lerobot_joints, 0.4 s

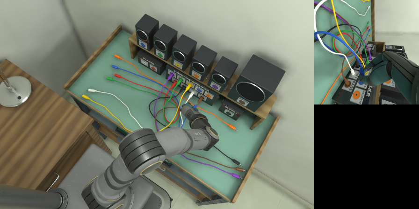R joints 19 27 -8 117 -97 -56 -9, 505 -59 108, 67 -2 -74, 8 100 5, 3, tips 12 27 105, 13 48 105, 6 37 54. Torso joints 589. Base. Camera 111 -148 1062, 32 21 -92, 56 -83 0
{"j1.pos": 19.3, "j2.pos": 26.7, "j3.pos": -8.3, "j4.pos": 116.9, "j5.pos": -96.9, "j6.pos": -55.7, "j7.pos": -9.0, "grip.pos": 4, "thumb_x.pos": 12.2, "thumb_y.pos": 27.5, "thumb_z.pos": 104.5, "index_x.pos": 13.4, "index_y.pos": 48.4, "index_z.pos": 105.2, "middle_x.pos": 5.8, "middle_y.pos": 37.5, "middle_z.pos": 54.1, "t1.pos": 589.3, "forward.pos": 0.0, "left.pos": 0.0, "turn_left.pos": 0.0}

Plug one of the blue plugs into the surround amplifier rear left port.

{"j1.pos": 16.6, "j2.pos": 38.5, "j3.pos": -6.2, "j4.pos": 101.5, "j5.pos": -100.4, "j6.pos": -57.5, "j7.pos": -5.2, "grip.pos": 0, "thumb_x.pos": 13.7, "thumb_y.pos": 39.2, "thumb_z.pos": 101.0, "index_x.pos": 14.9, "index_y.pos": 38.5, "index_z.pos": 101.7, "middle_x.pos": 5.8, "middle_y.pos": 37.4, "middle_z.pos": 53.8, "t1.pos": 589.3, "forward.pos": 0.1, "left.pos": 0.0, "turn_left.pos": 0.0}
